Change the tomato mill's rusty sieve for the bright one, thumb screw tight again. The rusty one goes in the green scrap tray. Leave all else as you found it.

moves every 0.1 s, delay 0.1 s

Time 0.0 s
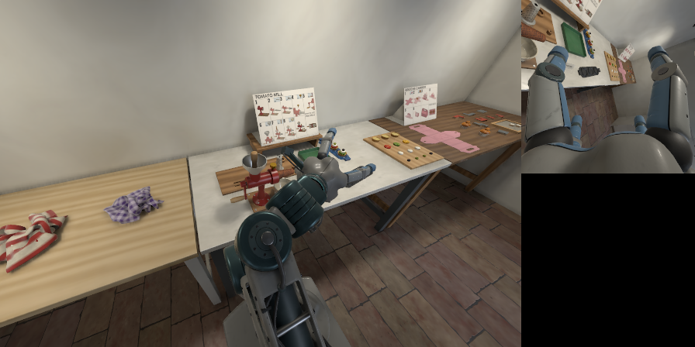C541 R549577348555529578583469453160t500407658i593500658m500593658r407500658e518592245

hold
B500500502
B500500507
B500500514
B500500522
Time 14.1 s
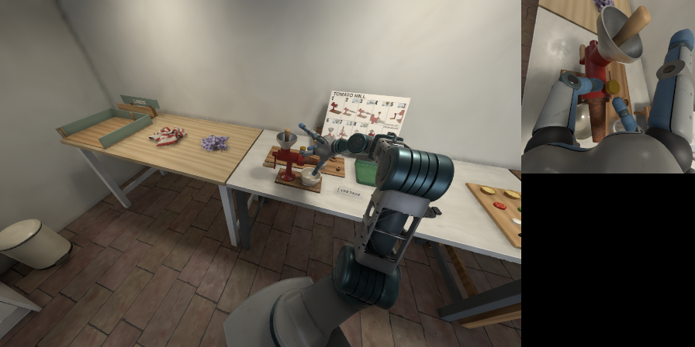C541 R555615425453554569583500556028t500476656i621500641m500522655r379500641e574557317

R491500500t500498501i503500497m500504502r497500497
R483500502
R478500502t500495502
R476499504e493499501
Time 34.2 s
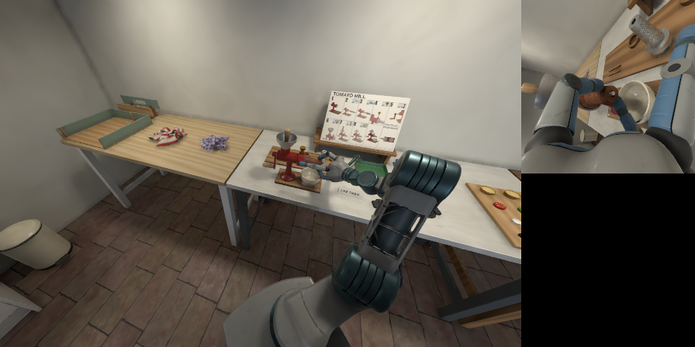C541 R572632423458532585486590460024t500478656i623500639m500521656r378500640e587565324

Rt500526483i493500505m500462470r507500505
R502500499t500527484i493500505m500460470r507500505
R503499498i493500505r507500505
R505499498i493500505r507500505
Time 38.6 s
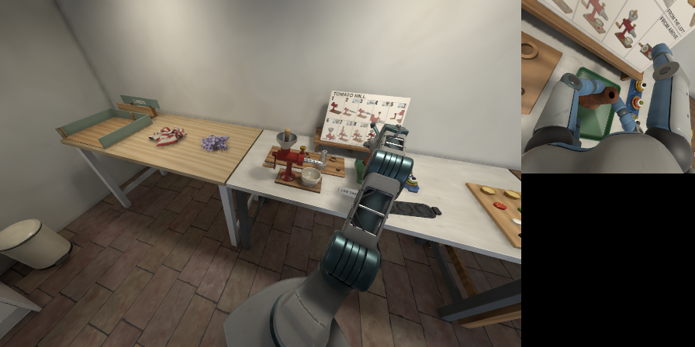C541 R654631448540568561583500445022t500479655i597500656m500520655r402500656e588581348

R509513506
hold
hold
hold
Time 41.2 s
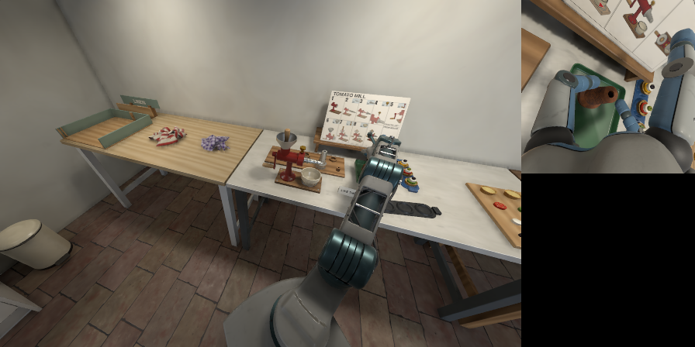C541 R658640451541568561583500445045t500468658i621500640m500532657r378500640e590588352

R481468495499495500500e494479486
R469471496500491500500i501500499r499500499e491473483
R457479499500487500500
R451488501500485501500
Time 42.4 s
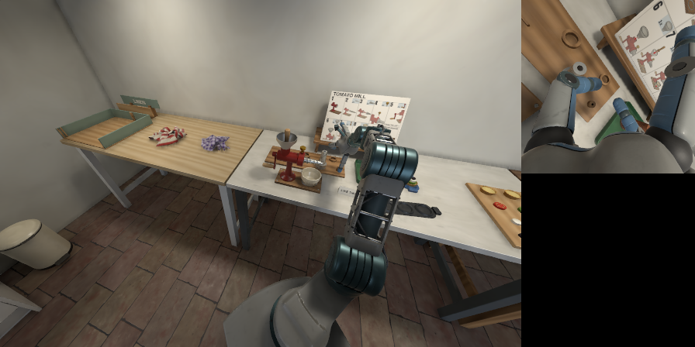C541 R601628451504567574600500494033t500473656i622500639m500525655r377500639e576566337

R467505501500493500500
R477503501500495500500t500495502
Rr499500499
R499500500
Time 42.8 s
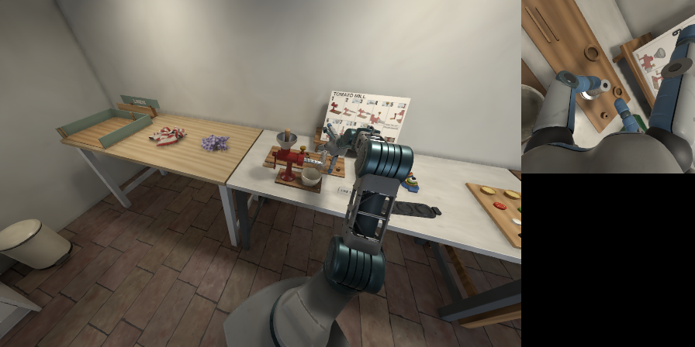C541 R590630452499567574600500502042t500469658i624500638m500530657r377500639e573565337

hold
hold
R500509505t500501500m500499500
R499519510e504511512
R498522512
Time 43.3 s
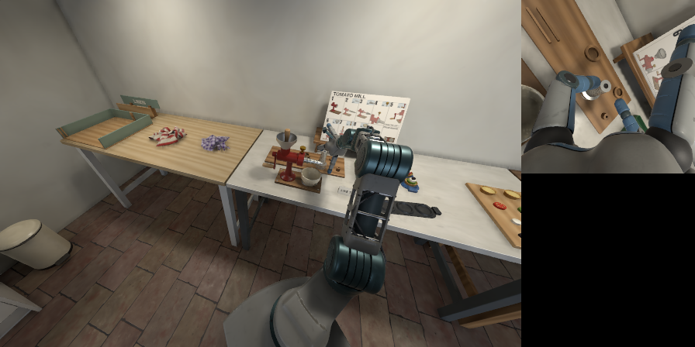C541 R590632453499567574600500502041t500470658i624500638m500530657r376500638e574567340

R499519510t500501500
R499516508
R499513507t500506500m500495500
R500507504t500512500m500489500
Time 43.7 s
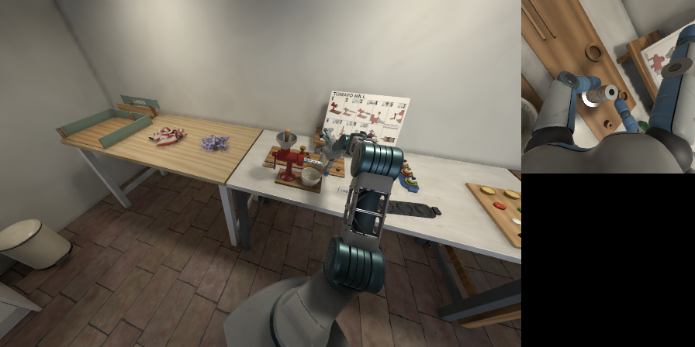C541 R590641457499567574600500502039t500471658i624500638m500529657r376500638e574571344

R500503502m500489500
Rt500503498i499500501m500495498
R499501500t500513491i497500503m500478487r502500502
Rt500524483i494500505m500462473r505500505
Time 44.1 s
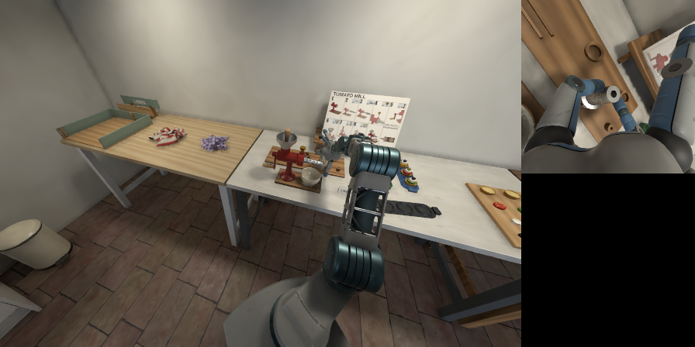C541 R590642458499567574600500502027t500478658i624500638m500524658r376500638e574572345

R499500500t500529481i493500506m500458467r507500506
Rt500527482i493500505r507500506
Rt500528483i493500505m500458468r507500505
R500493499i493500505r507500505
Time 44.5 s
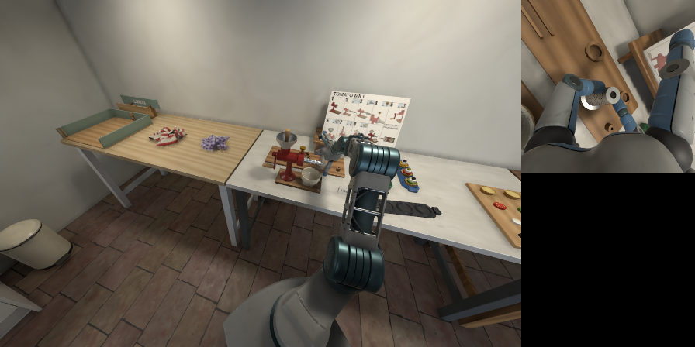C541 R590642458499567574600500502023t500480655i616500645m500522656r384500645e574572345

R501481498500500501500i493500505r507500505
R505476494500502506500i493500505r507500505
R511480485499505513500i493500504r507500504
R517487479499507517500i493500504r503500502
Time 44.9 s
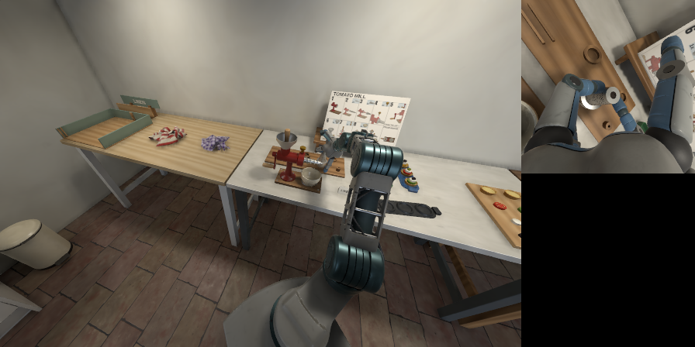C541 R591635456496567574600506499023t500480655i608500651m500522656r392500651e576569341

R518492476499507519500
R518495476499507521500i495500503r503500501
R518497476499508521500i496500502r501500501
R517497476499508521500
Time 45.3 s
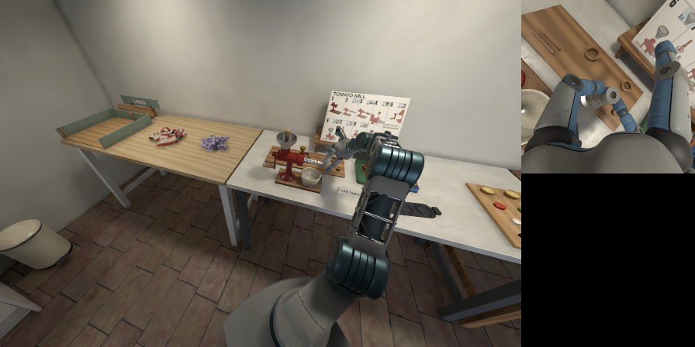C541 R598632446485566574593534488023t500480655i601500655m500522656r396500653e584569334

R515497476499507521500r502500501
R514499477498507521500i498500500m500458467r498500498
R512499478498507521500
R510499478499507520500i499500500r501500500
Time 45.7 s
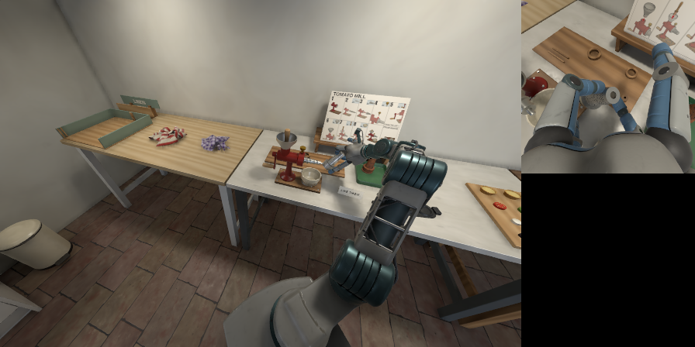C541 R604631436475561575576561476023t500480656i598500656m500522656r395500653e592570329

R507500479499507520500r505500503
R505500480499508521500r506500503
R502501481499508521500e514505486
R500501481499507520500
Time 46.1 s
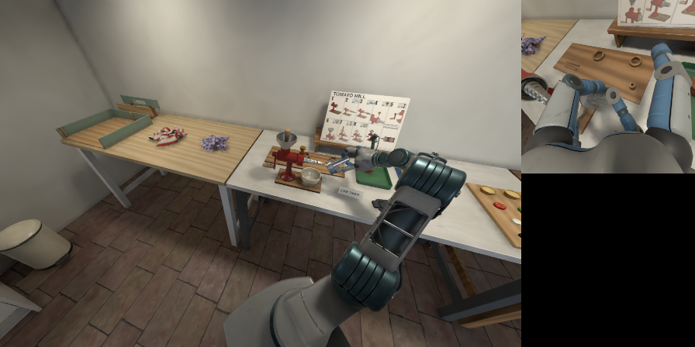C541 R607630427466553578550580467023t500480656i597500655m500522656r399500655e598571323

R498501481499507520500r503500501
R496502484499507521500
R495502484499507521500
R497502483499508520500
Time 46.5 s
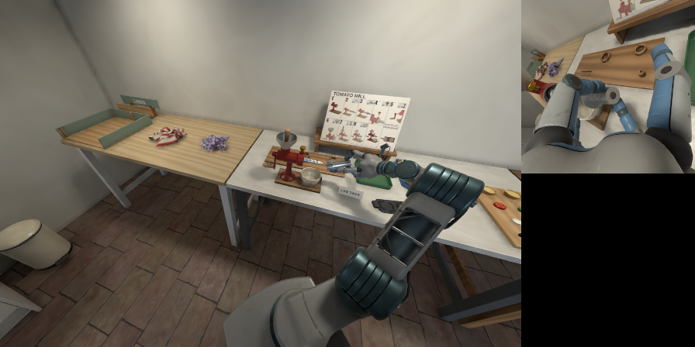C541 R606631420460543581520590462023t500480656i597500655m500522656r403500656e602572319

R496501484500507518500
R496501487500505515500
R498502489499505513500
R498501492499503509500
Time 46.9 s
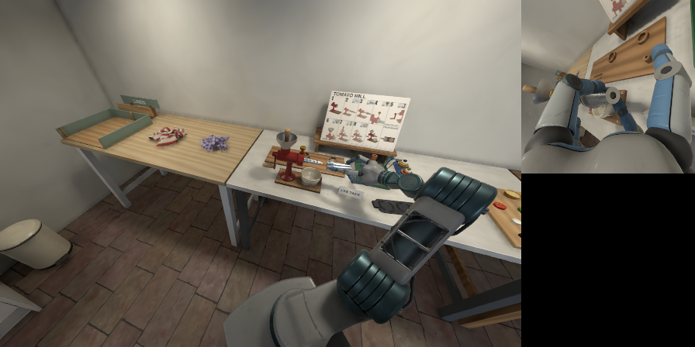C541 R604631413459534585493591460023t500480656i597500655m500522656r403500656e604572316

R498500497500501504500
R499500500
hold
hold
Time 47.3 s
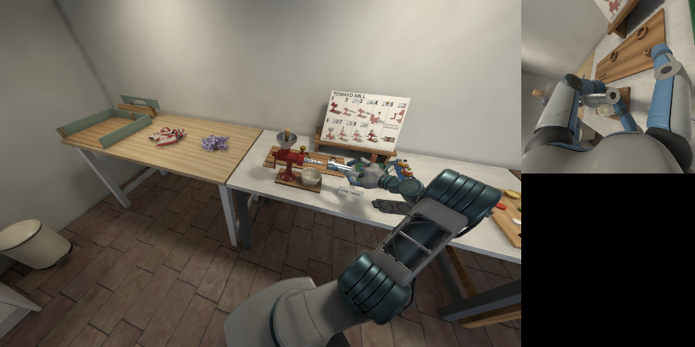C541 R604632412459532585486590460023t500480656i597500655m500522656r403500656e604572315

R495499503501497502500
R489500505501495504500
R484501507501496503500
R481499507501498501500
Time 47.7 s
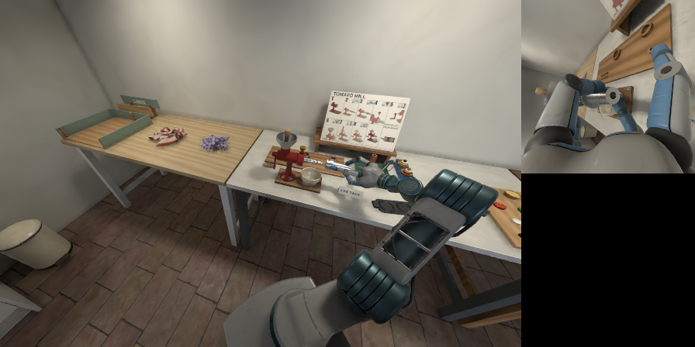C541 R601632414454530584485590460023t500480656i597500655m500522656r403500656e604574318

R478499507
R476500508t500527484m500457466
R475500508
R476499508
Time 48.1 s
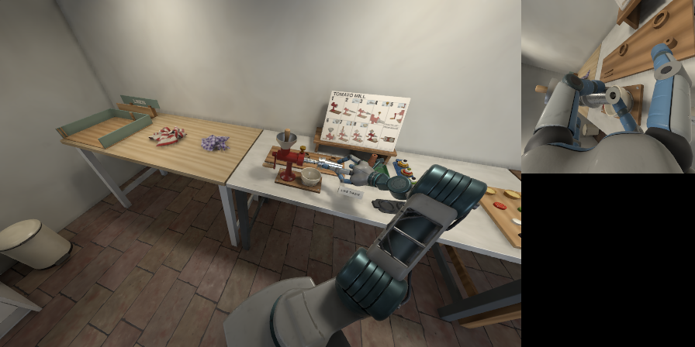C541 R591632417453529583486591460023t500480656i597500655m500522656r403500656e599571321

R478499507
R481500507
R484500506
R487499504
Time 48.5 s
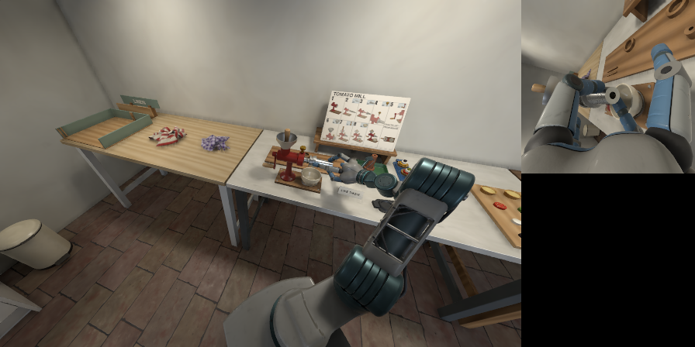C541 R582632420453529583486591460023t500479656i597500655m500521656r403500656e595569324

R493499502
hold
hold
hold
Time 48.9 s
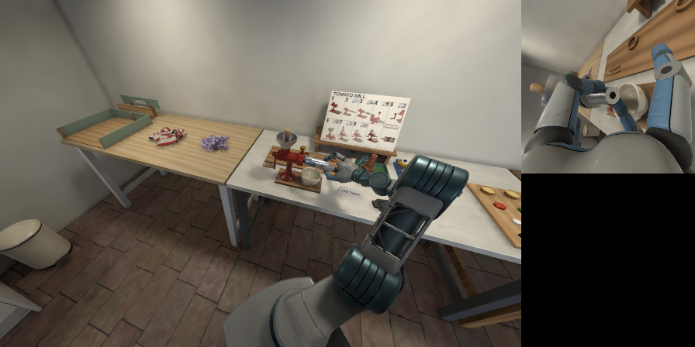C541 R579632421453529583486591460023t500479656i597500655m500521656r403500656e593568324

R498500500500500501500
R497500501
R496500501
R495499501501500501500
R494499502
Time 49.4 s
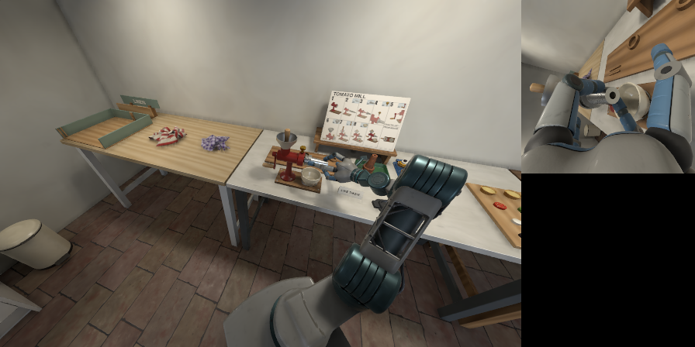C541 R578632421453529583485590460023t500479656i597500655m500521656r403500656e593568325

R494500502
R495500502
R495499501
R495499501
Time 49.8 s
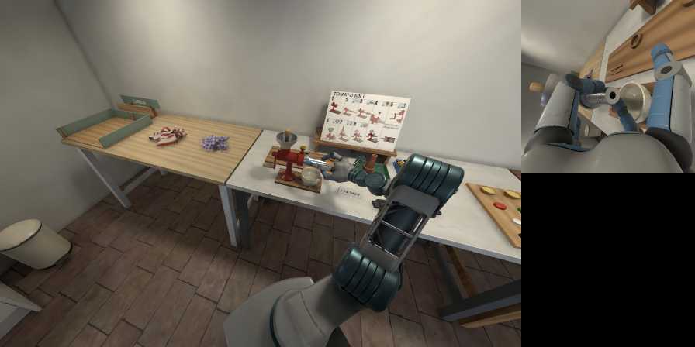C541 R576632422453528584485591461023t500479656i597500655m500521656r403500656e592568326

R495500501
R495500502
R495499502
R494499502
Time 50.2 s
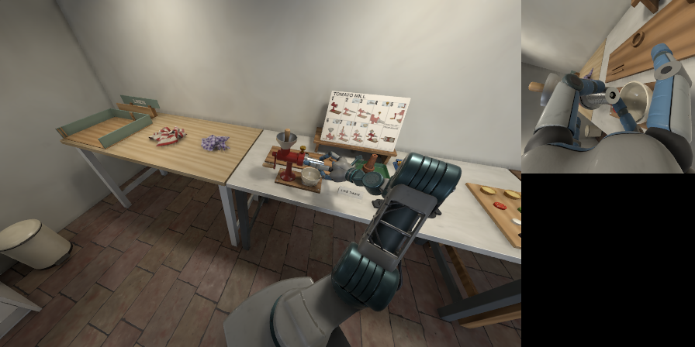C541 R574632423453528584484591461023t500479656i597500655m500521656r403500656e591567326

R494499501
R495500502
R495500502
hold
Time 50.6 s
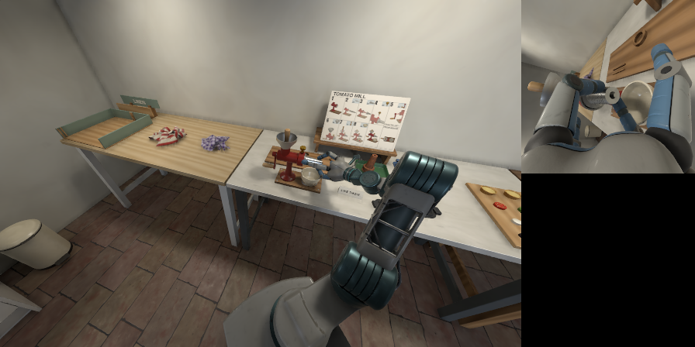C541 R572632424453528584485591461023t500479656i597500655m500521656r403500656e589567327

hold
R497500501t500515493m500476486
R498500500500499500500t500501500m500501500
Rt500498500m500502500
Rt500496500m500503500
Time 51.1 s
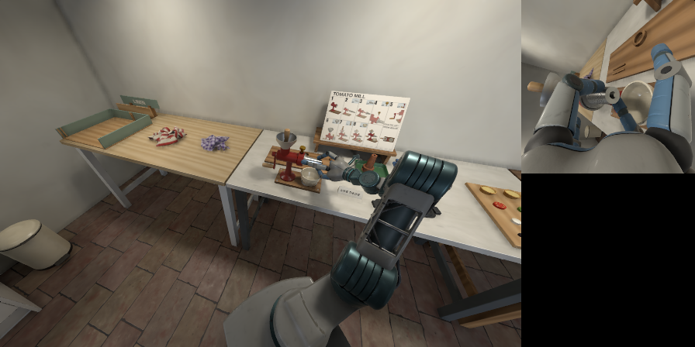C541 R572632424453528584485591461026t500478656i597500655m500524656r403500656e589567327

Rt500492500i508500496m500506500r492500496
R500500500t500491500i514500492m500508500r483500490
Rt500494501i519500488m500507501r482500489
Rt500497501i516500489m500503501r484500489
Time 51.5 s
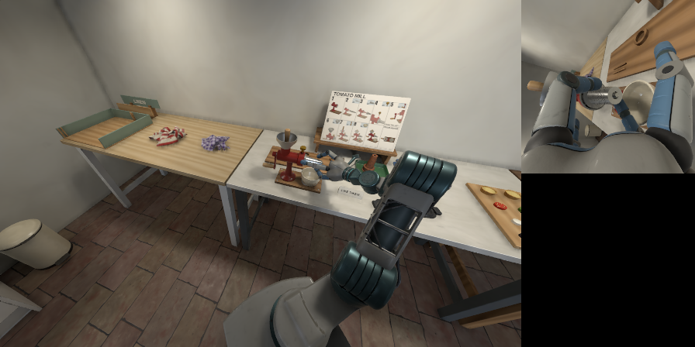C541 R571632424453528583485591461042t500469656i607500650m500531657r392500650e589567327

R501500500i512500491r488500491
R502500500i508500494r492500494
Ri504500497r495500496
Ri503500498
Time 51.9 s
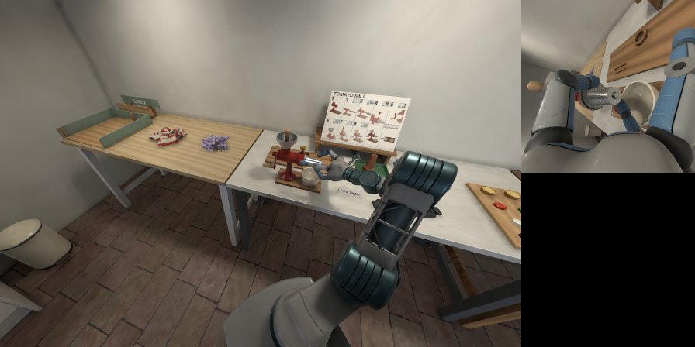C541 R572632424453528583485591461046t500468657i622500640m500532658r378500640e590567327

Rr499500499
hold
R502498494
R507495485
R506489483502497495500
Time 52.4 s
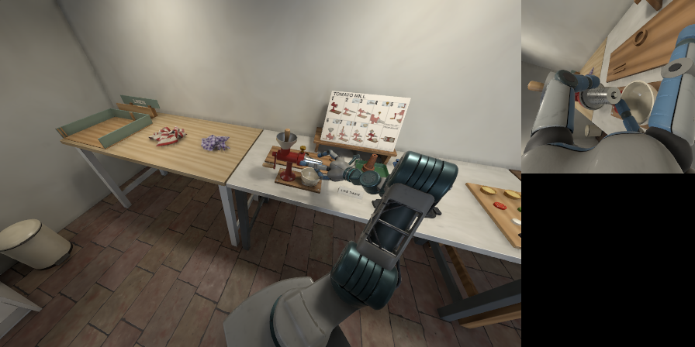C541 R572631422453528583485591461046t500468657i624500638m500532658r376500638e590566324

R498482489507492485500e496492482
R489480496510488479500
R486480501511487477500
R485483505511487476500
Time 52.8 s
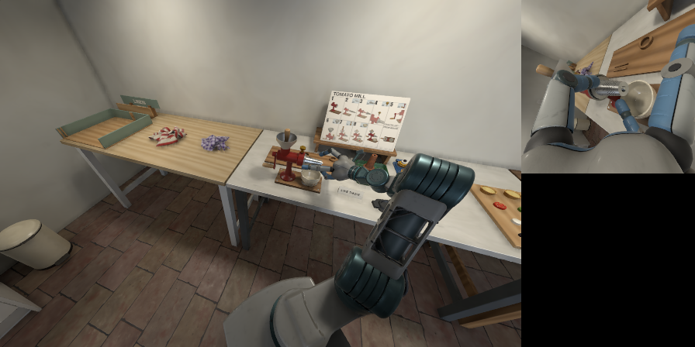C541 R571624418449531581511595471046t500468657i624500638m500532658r376500638e587563319

R485485506511487476500
R488487506512487477500
R489490506512487477500
R490493505511487476500
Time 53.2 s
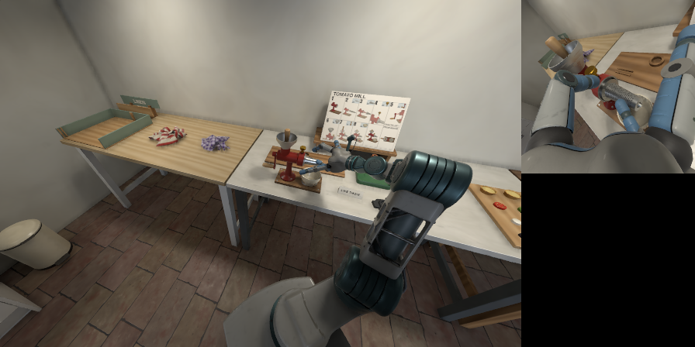C541 R565618420446536576548587493046t500468657i624500638m500532658r376500638e583561318

R490493504511487476500
R491493505511487476500
R492494505511487477500
R492495505511487477500
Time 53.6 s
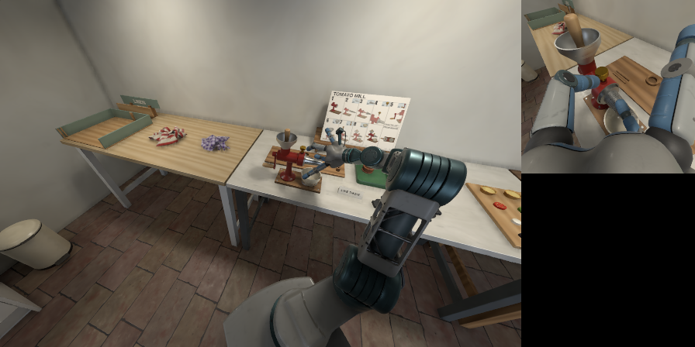C541 R561615422445543572575563519046t500468657i624500638m500532658r376500638e580559319

R492495504511487476500
R492495504511487476500e494499497
R492494505511487477500
R493495504511488478500
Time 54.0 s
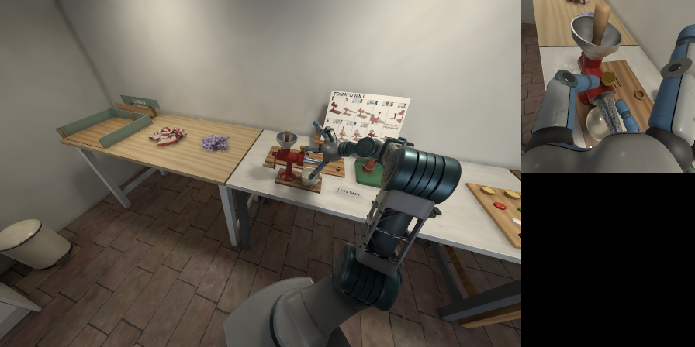C541 R557613424448551569585528544046t500468657i624500638m500532658r376500638e577559318

R492496504510489480500
R494497503507493486500
R498498501503497494500
R499499500
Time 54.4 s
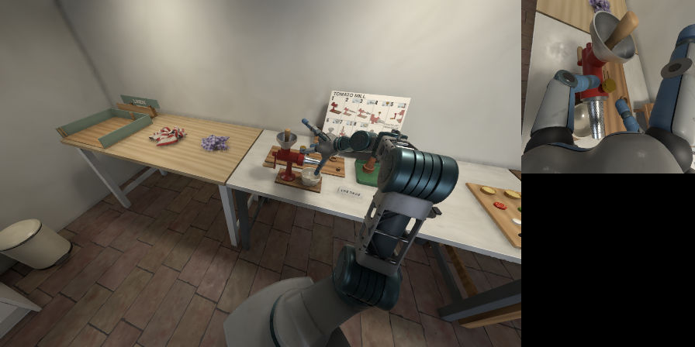C541 R555611426452554569582500557046t500468657i624500638m500532658r376500638e574558317

hold
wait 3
R499500500
hold
hold
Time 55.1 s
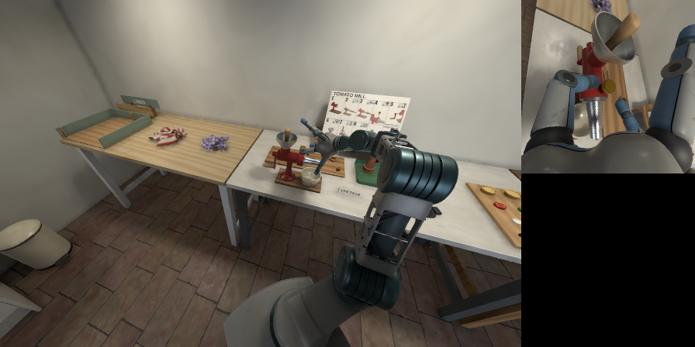C541 R555611426452554569582500557046t500468657i624500638m500532658r376500638e574558317

hold
R498502504500495500500t500499500m500501500
R496505508500491500500t500501500m500498500
R495509511m500499500
R493508510500498500500t500506500m500494500
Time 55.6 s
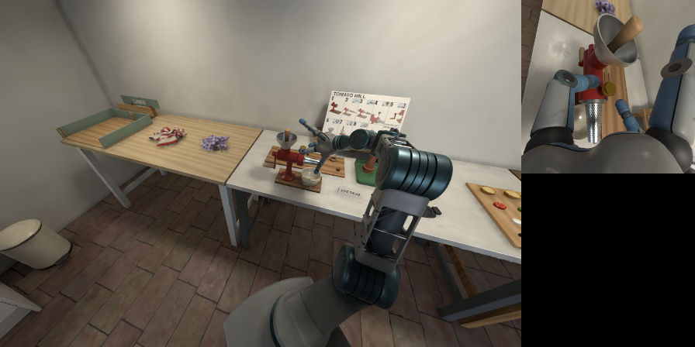C541 R553613428447555565577500564045t500468657i624500638m500532658r376500638e576560323

R494504506t500505500m500497500
R498502504t500508497i498500501m500486495r501500501
Rt500504500i500500499m500495500r500500499
R500500500t500503501i501500499m500497501r500500499
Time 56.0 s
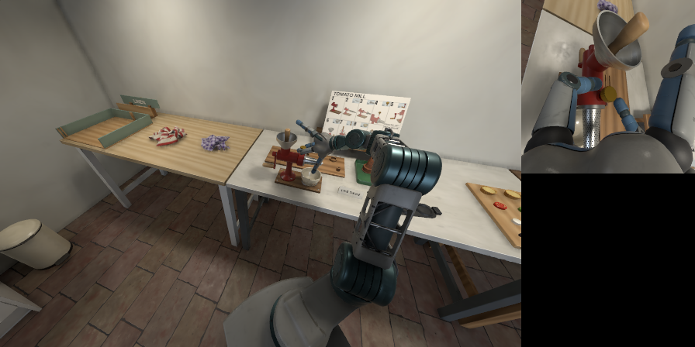C541 R551615430446555564577500564029t500475656i623500639m500523656r376500639e576561325

Rm500505502r499500499
Rt500501499m500498499
Rt500514493i496500504m500477489r501500502
Rt500502500i500500501m500496500r500500501
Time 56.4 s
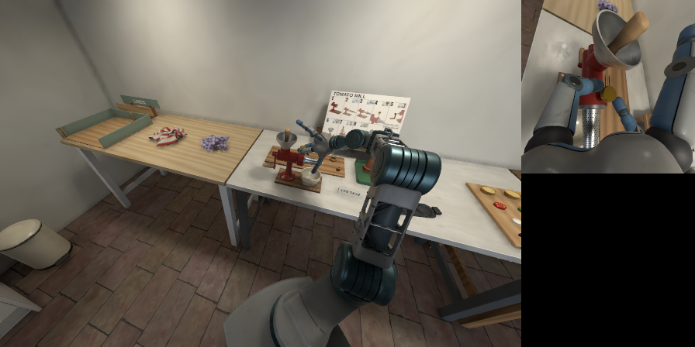C541 R552615430446555564577500564026t500478657i624500638m500523657r376500638e576561325

R500501499500502500500t500510496i497500503m500486493r503500503
R499502499500505500500t500521488i497500503m500469480r505500504
R498503499500511500500t500527482i493500506m500460470r507500506
R498502499500516500500t500525484i492500506m500462471r507500505
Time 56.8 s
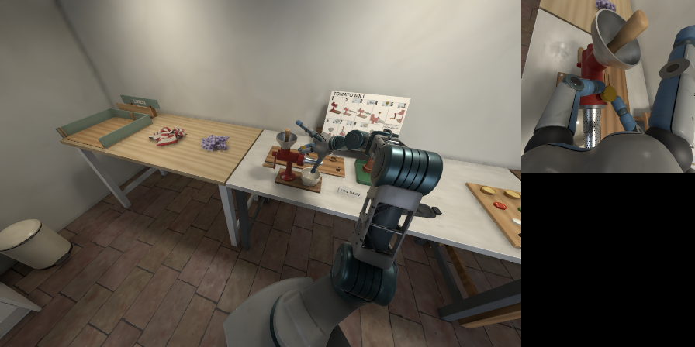C541 R551615430450554567580500560021t500481655i621500641m500520656r380500641e573559322

R498502498499518500500t500526483i492500506m500459468r507500505
R498502498499518500500t500526483i493500505m500458467r507500505
R498502498499518500500i493500505r507500505
R498502499499517499500i493500505r507500505
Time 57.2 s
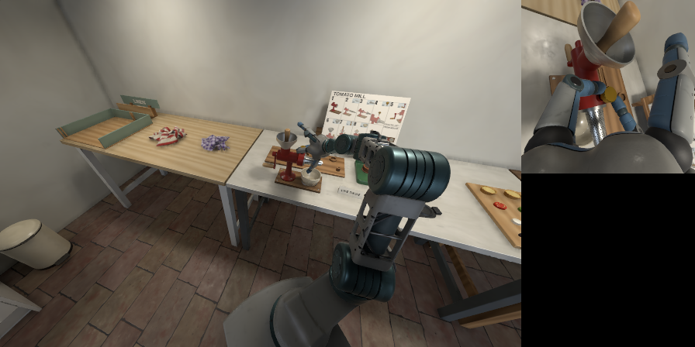C541 R551615430469554578593500537020t500481655i611500648m500520656r388500648e565554313

R499502498499514499500i494500504r507500504
R499502498499510500500t500523486i497500502m500463473r506500503
R500501498499506500500t500510495i501500499m500483491r501500500
R500501499500504500500t500499500i503500498m500501500r495500497
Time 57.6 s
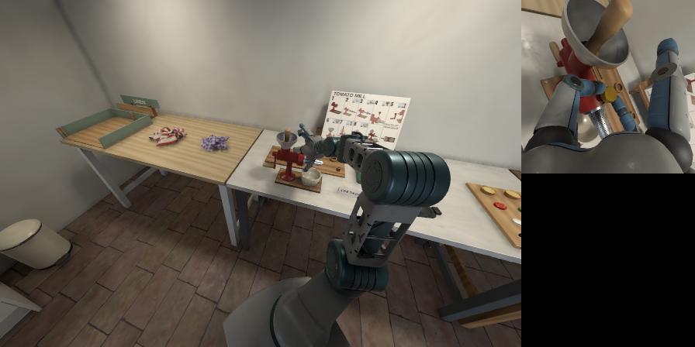C541 R551615430483554582598500520020t500481655i605500652m500520656r396500652e561553310

R501500498500501501500t500497500m500503500
R502500497499498500500t500496500m500504500
R505500494499493500500t500497500
R506500490500488500500t500501500m500499500
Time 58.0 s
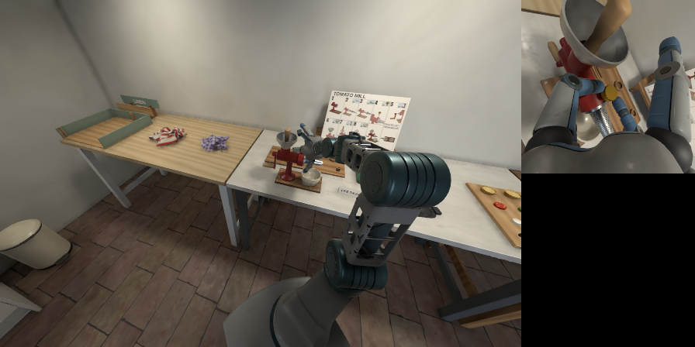C541 R551615429483555582598500521028t500477655i608500651m500524657r391500650e562553309

R508499488500485500500t500500501i507500495m500500501r494500496
R508498489500484501500t500499501i510500492m500501500r490500493
R506499496500489501500t500497502i510500492m500502501r489500492
R504500504t500497501i509500492r491500493
